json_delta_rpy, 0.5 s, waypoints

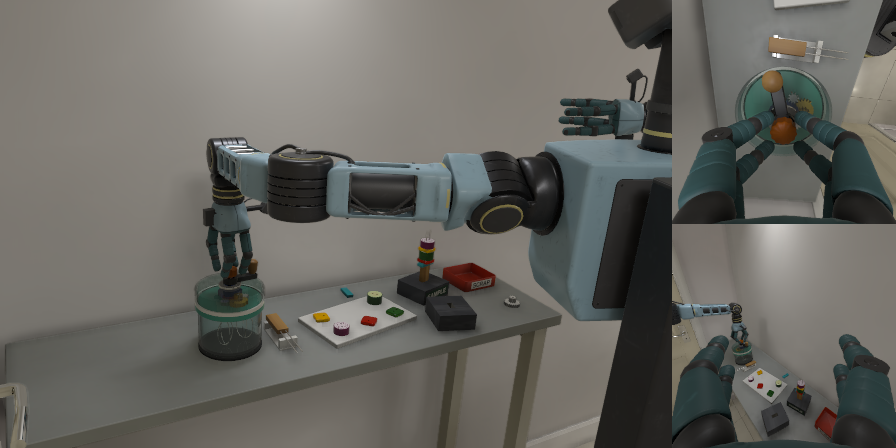R 420 -48 477, 40 91 -7, 92 -40 2, 112, tips 19 -66 131, 19 66 131, -19 66 131, -19 -66 131. L 384 620 173, 0 -1 -100, -90 -43 0, 20, tips 19 19 131, 19 -18 131, -19 -18 131, -19 19 131. Base. Camera -729 581 648, 94 -14 -33, -13 -99 5

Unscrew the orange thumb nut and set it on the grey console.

{"right": {"position": {"x": 0.2, "y": -0.1, "z": -0.1}}, "left": {"position": {"x": 0.8, "y": -0.2, "z": -5.5}, "rotation": {"roll": 0.0, "pitch": 0.0, "yaw": 0.2}, "grip": 0.04, "thumb": {"thumb_x": 0.0, "thumb_y": -10.2, "thumb_z": 0.1}, "index": {"index_x": 0.0, "index_y": 7.9, "index_z": 0.1}, "middle": {"middle_x": 0.0, "middle_y": 7.9, "middle_z": 0.1}, "ring": {"ring_x": 0.0, "ring_y": -7.4, "ring_z": 0.0}}}
